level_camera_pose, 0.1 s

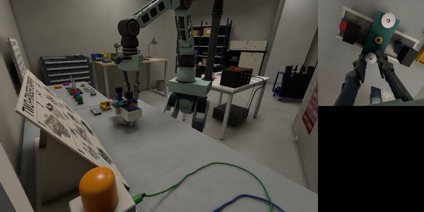R -121 224 663, 0 100 0, -97 0 24, 25. Base. Camera 349, 0 38 92, 100 -1 0
R470556416500600500403500524025 B500500500

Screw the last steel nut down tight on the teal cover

R470556416500600500403500524040
